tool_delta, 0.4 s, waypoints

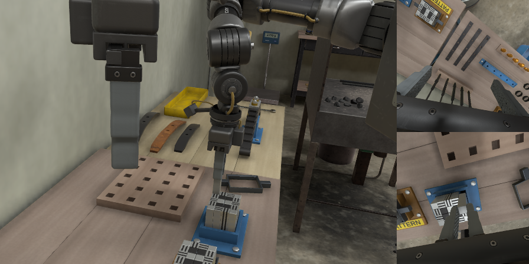R 78 400 778, 0 100 0, 23 0 97, 16. L -58 130 333, 0 100 0, 16 0 -99, 110. Base. Camera 537, 3 36 93, 100 -8 0

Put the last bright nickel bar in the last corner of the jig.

R499499537500500500496 L500500500 B500500500
